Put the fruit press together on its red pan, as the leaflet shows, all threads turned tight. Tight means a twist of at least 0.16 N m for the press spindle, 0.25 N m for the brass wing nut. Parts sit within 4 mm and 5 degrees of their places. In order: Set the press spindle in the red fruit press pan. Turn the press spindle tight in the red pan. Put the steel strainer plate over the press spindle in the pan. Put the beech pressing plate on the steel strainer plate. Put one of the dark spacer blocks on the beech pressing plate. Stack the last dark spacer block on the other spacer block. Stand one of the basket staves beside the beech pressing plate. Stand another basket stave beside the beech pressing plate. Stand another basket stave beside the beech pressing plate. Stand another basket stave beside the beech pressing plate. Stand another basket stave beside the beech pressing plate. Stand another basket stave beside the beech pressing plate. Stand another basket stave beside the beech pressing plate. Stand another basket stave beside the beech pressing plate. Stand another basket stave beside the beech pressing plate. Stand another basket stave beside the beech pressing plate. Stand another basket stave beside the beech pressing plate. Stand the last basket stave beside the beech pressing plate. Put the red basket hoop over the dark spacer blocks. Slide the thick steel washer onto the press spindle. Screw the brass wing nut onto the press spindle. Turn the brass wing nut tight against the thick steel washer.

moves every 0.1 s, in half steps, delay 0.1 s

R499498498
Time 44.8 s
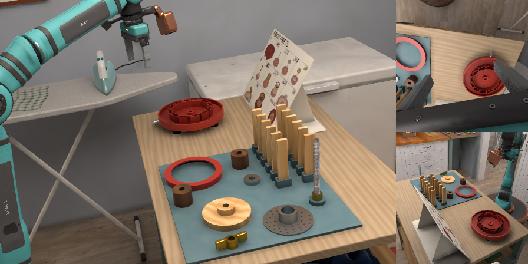C526 R440629655500600500446500584110

B502500496
B506501484
B511502468
B516502452
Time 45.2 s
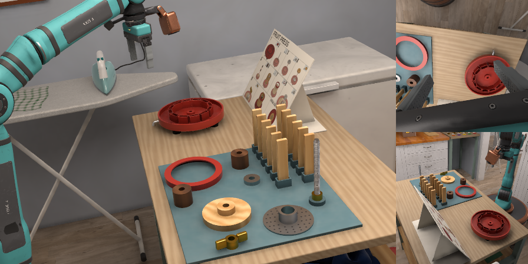C526 R444628653500600500449500586110

B521502439
B525502430
B527503424
B527503423
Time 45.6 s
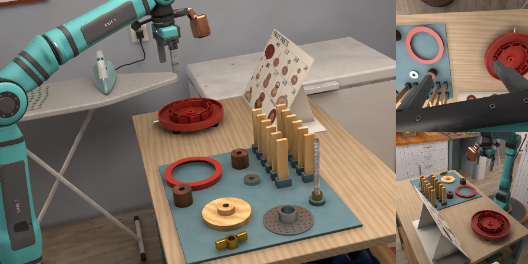C526 R469629637500600500464500593110

B525503426
B523502434
B519502445
B515502458
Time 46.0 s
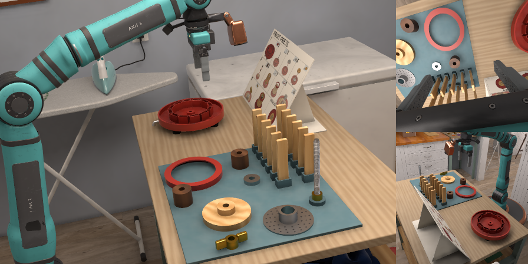C526 R493629612500600500483500599110

B509501474
hold
hold
hold
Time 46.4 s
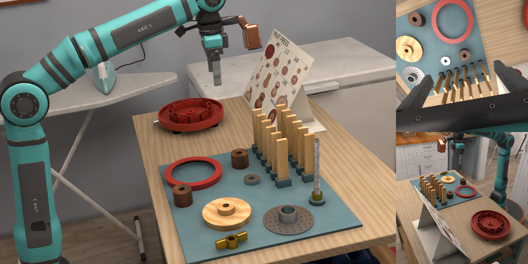C526 R500629604500600500490500599110

hold
hold
hold
hold
R512502486500494500495
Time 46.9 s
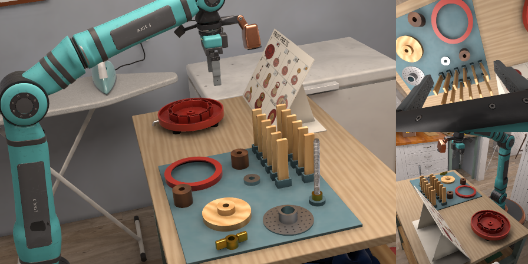C526 R500629604500600500489500599110

R527510471500488500485
R555520444500478500500
R577530421500472500488
R597536402500464500500
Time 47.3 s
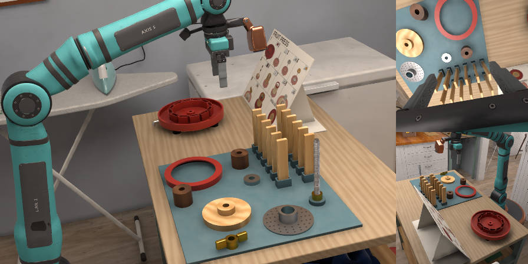C526 R505630599500600500482500598085

R608542391500460500489
R614544384500458500500
R616544383499458498488
R617544383499458498500
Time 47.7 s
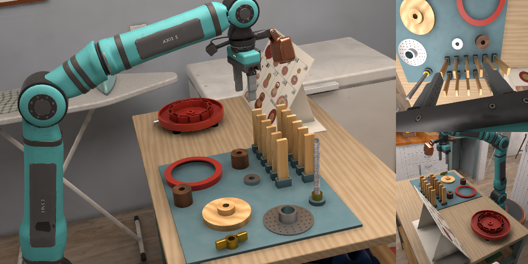C526 R522637582499600500461500592062

R617544383499458498488
R617544383499458498500
R616544383500458500490
R610542390500460500500
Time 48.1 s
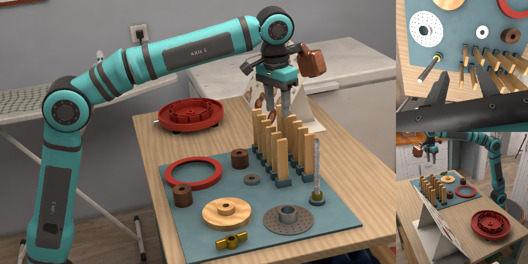C526 R542645564500600500441500581039

R599540399500462500496
R579532421499470498500
R556522443499478498500
R530510468
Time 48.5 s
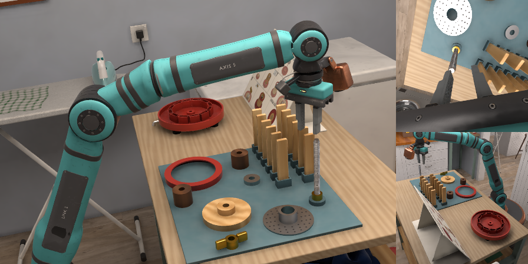C526 R557651548500600501426499567034

hold
hold
hold
hold
R499498503500498500500
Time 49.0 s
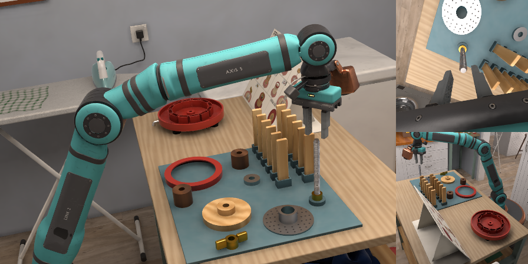C526 R560652545500600500423500564034

R498500501
R499514503
R499532503500500500497
R497554503
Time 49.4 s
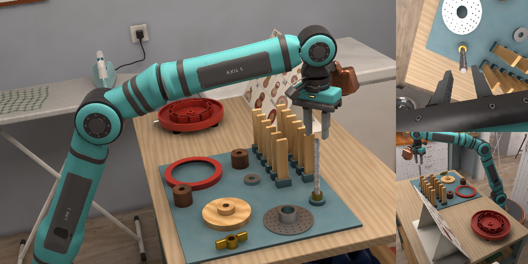C526 R560653545500600500423500564034

R497570503
R497570503
R497558503
R497536503
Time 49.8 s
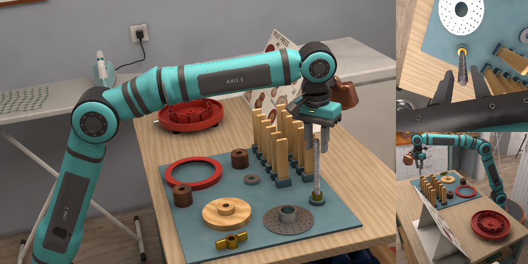C526 R560664546500600500423500564031

R496516502500500500469
hold
R498498501
hold
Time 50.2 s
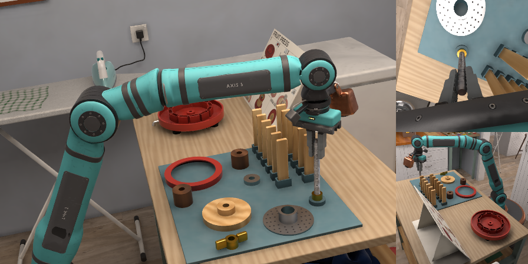C526 R560668546500600500423500564015

R498494501
R498480501
R496460502
R484440509499498498500
R466432517499494498500
R432440535499478498500
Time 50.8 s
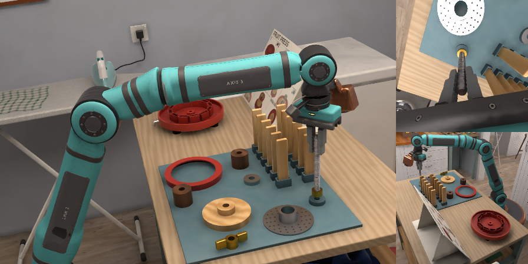C526 R560664546500600500423499564015

R401454553500460500500
R374472571500444500500
R360482584500436500500
R357488589500436500500
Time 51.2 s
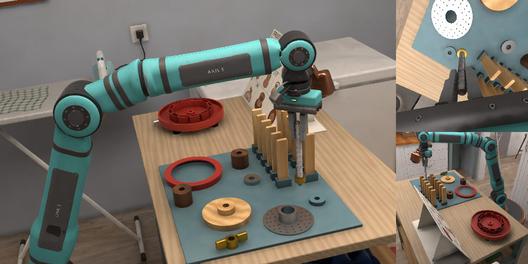C526 R547656553500600500413500549015

R358490595500436500500
R363490602501434502500
R367490607501432502500
R372490613501430502500
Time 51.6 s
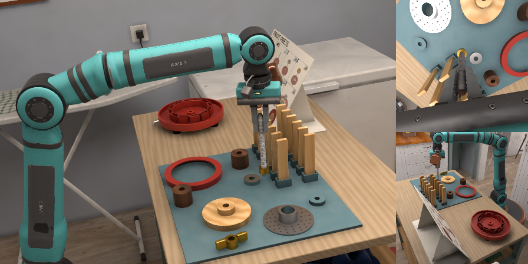C526 R525655568501600500401501515015

R377490620501430502500
R384490625502430499500
R390490629502430499500
R397490635502428499500
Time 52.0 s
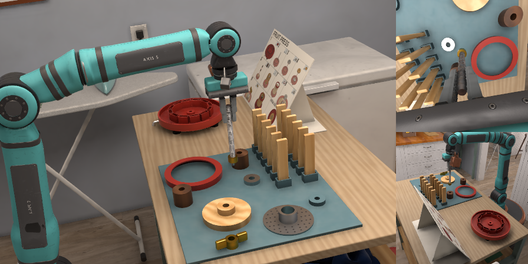C526 R505654586500600500403500476015

R403488641501426502500
R413490648501428502500
R421488651501428502500
R429488656501428502500
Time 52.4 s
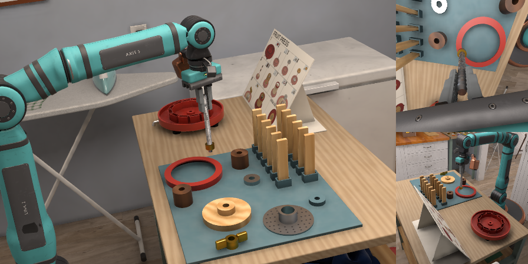C526 R489653608500600500420500440015

R437488659501428502500
R448490663500428500500
R455490665502430499500
R465490667502430499500
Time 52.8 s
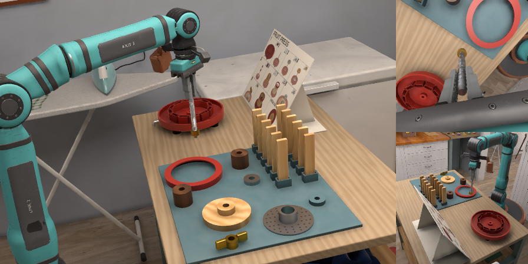C526 R479652633500600499449500414015

R470490669501430502500
R479490670501432502500
R486492671501434502500
R494498670502434499500
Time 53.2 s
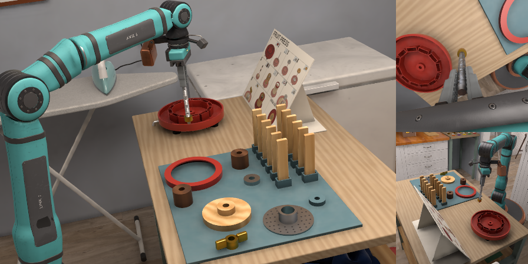C526 R474651656500600500481500402015

R500506669502434499500
R505516659500436500500
R506524643500444500500
R506528606500460500500
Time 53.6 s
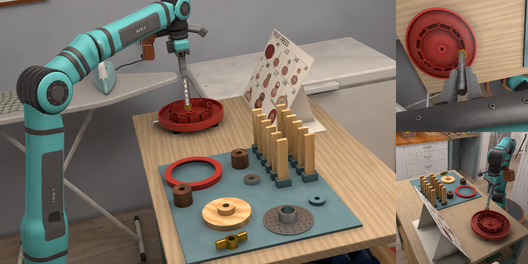C526 R473652683500600500518500402015

R504530570
R501520534
hold
hold
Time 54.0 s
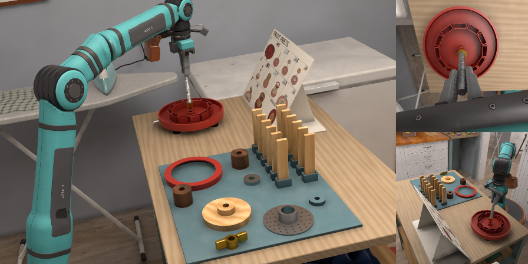C526 R474657701500600500539500408015

hold
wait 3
R496492495
hold
hold
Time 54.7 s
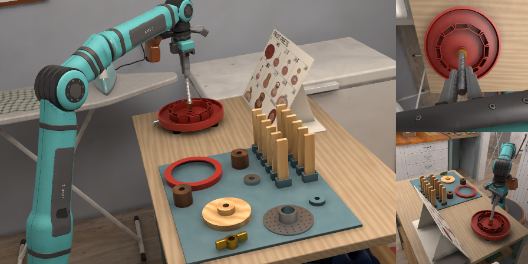C526 R474658702500600500539500408015

R498494496
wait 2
R498498496
R498502496
R498506494
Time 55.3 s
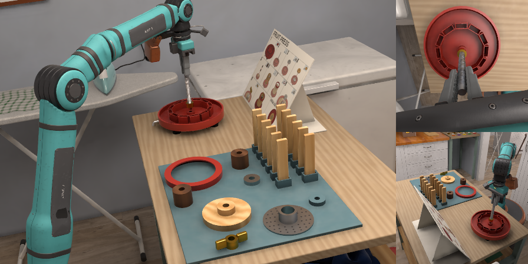C526 R474658702500600500539500408015

R497508497
R497508497
R497508497
R498508496
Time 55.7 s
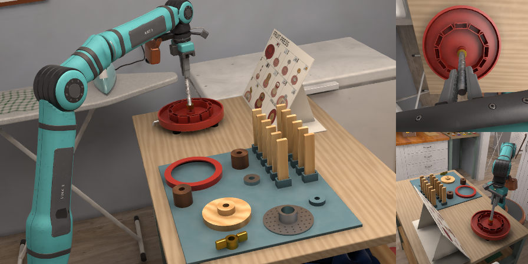C526 R474660701500600500539500408015

R498508496
R498494496
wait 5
R498496496500544500500
R498496496500588500500
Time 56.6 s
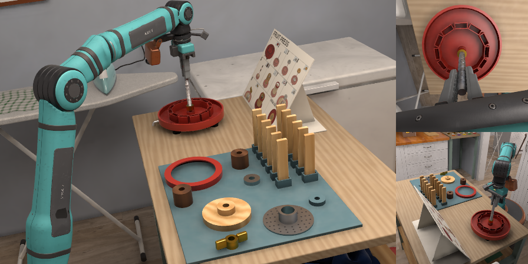C526 R474660701500600500539500408015

R498496496500628500500
R497496497500640500500
R497496497500644500500
R497496497500646500500
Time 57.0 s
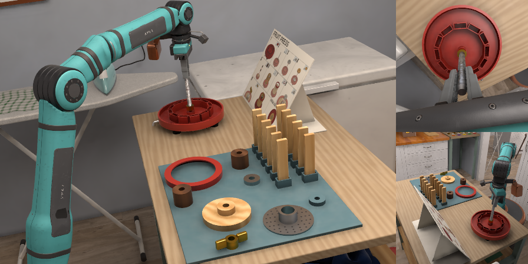C526 R474660701500600500475500403015

R497496497500646500500
R497496497500646500500
R497496497500644500500
R497496497500644500500
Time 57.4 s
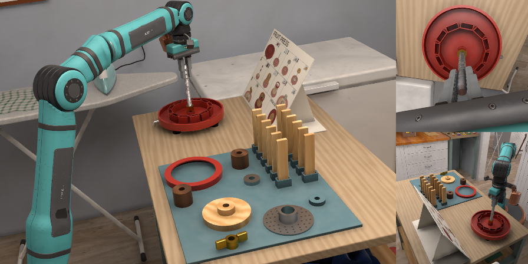C526 R474660701500600500413500451015

R497496497500644500500
R499496498500644500500
R499496498500644500500
R499496498500644500500
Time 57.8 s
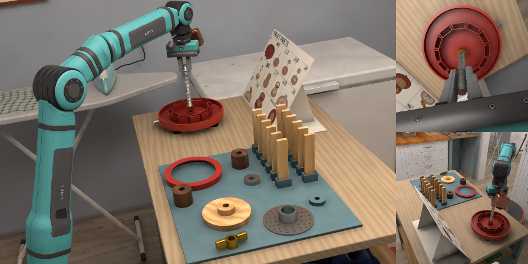C526 R474660701500600500404500529015

R499496498500646500500
R499496498500646500500
R499496498500644500500
R499496498500644500500
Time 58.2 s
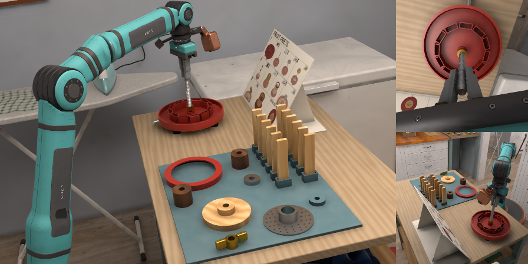C526 R474661701500600500455500589015

R499496498500644500500
R499496498500644500500
R499496498500644500500
R499496498500644500500
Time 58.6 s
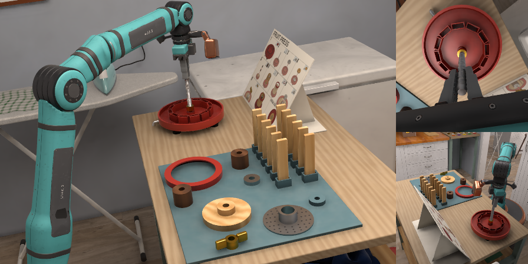C526 R474661701500600500532500595015

R499496498500644500500
R498496496500644500500
R498496496500644500500
R498496496500646500500
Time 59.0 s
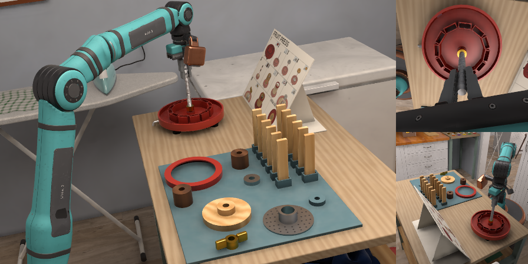C526 R474661701500600500586500551015

R498496496500644500500
R498496496500614500500
R498496496500568500500
hold
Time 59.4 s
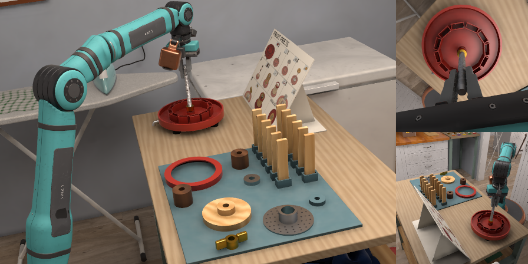C526 R474661701500600500596500471015

R498494496500508500500
hold
hold
hold
R498496496500500500510
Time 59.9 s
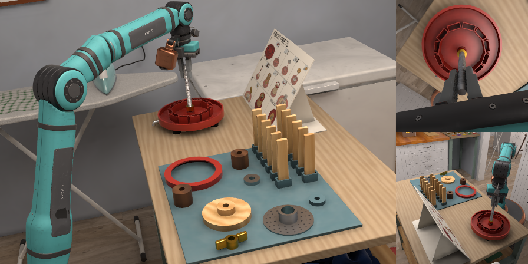C526 R474661701500600500593500464015

R498496496500500500509
hold
hold
R497498499500484500500
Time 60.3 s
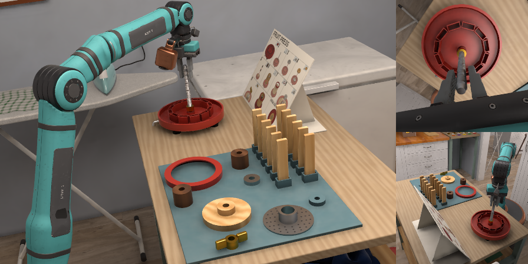C526 R474661701500600500593500464024

R497498499500444500500
R497498499500400500500
R499496498500368500500
R499496498500354500500
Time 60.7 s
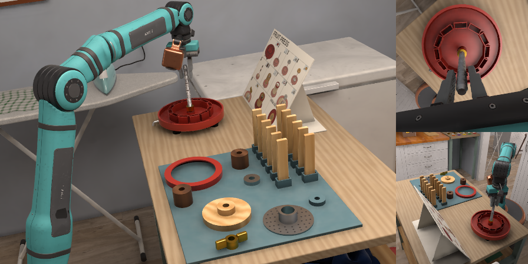C526 R474661701500600500600500495024

R498496496500352500500
R497496497500350500500
R497496497502350499500
R497496497502350499500
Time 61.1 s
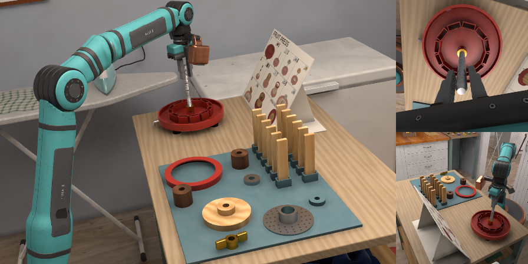C526 R474661701500600500571501570024

R497496499502352499500
R499496498500352500500
R499496498500352500500
R498496496500350500500
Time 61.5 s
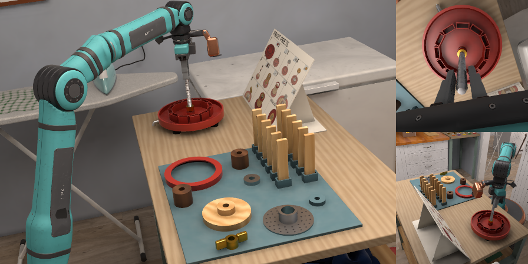C526 R474660701500600500497500600024

R498496496502350499500
R497496497502350499500
R497496497502350499500
R498496496500352500500
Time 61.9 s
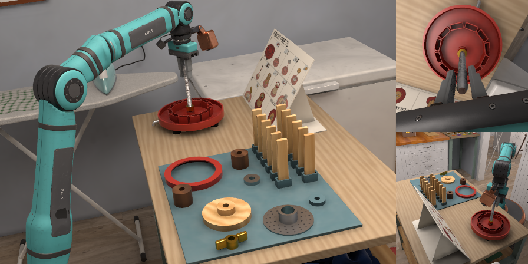C526 R474660701500600500424500565024

R498496496500352500500
R499496498500352500500
R499498498501350502500
R499496498501350502500
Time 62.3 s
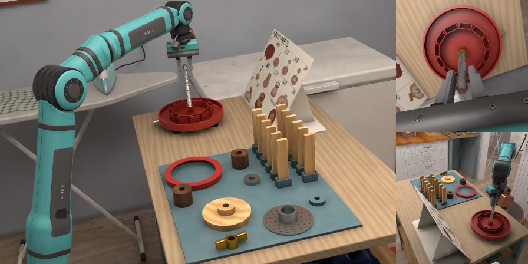C526 R474660701500600500401500488024

R499496498501350502500
R497496499500350500500
R497496497500350500500
R497496497500350500500
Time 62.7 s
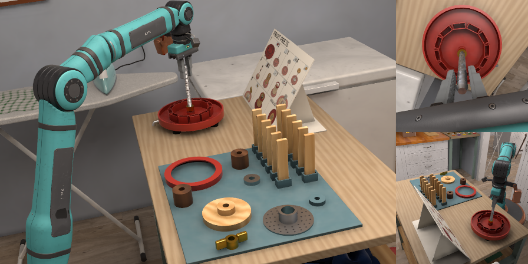C526 R474660701500600500443500418024

R498496496500352500500
R499496498500352500500
R499496498500356500500
R497496499500386500500
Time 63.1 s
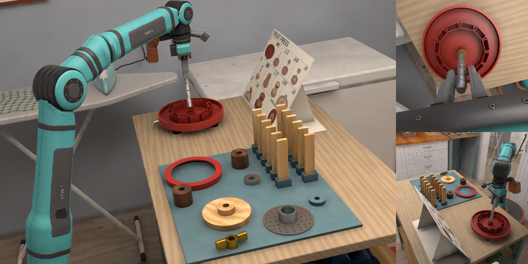C526 R474660701500600500522500402024

R497498499500426500476
hold
hold
R498498496
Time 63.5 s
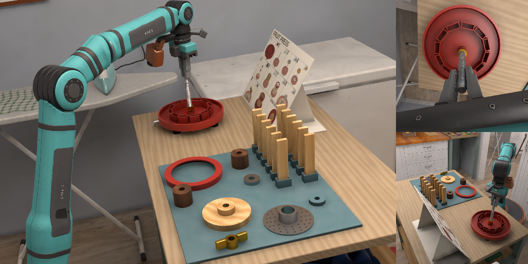C526 R474660701500600500559500419015

R498498496500504500500
R498498496500542500500
R498498496500588500500
R498498496500626500500
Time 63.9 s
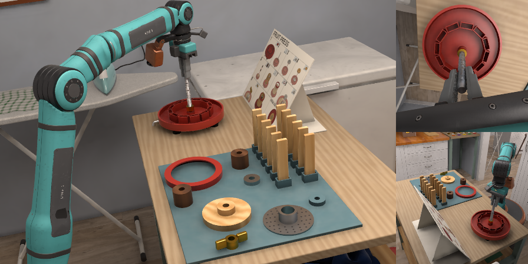C526 R474660701500600500552500415015

R498498496500644500500
R498498496500648500500
R498498496500648500500
R498498496500646500500
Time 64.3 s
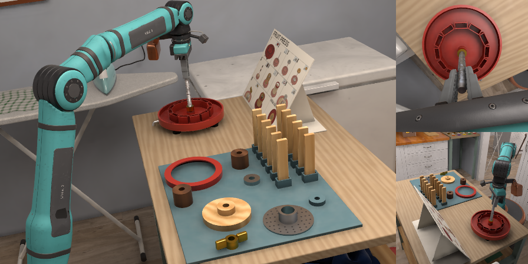C526 R474660701500600500478500403015

R498498496500646500500
R498498496500646500500
R498498496500646500500
R498498496500644500500
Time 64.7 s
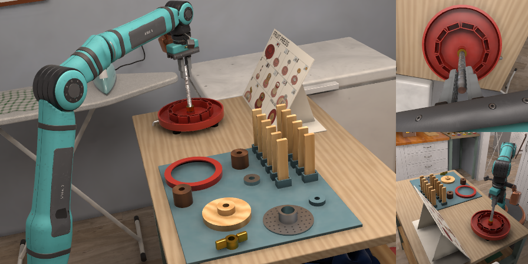C526 R474660701500600500414500449015

R498498496500644500500
R498498496500644500500
R498498496500646500500
R498498496500646500500
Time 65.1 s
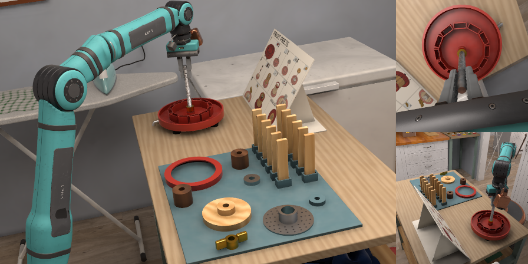C526 R474660701500600500403500526015

R498498496500646500500
R498498496500644500500
R498498496500644500500
R498498496500644500500
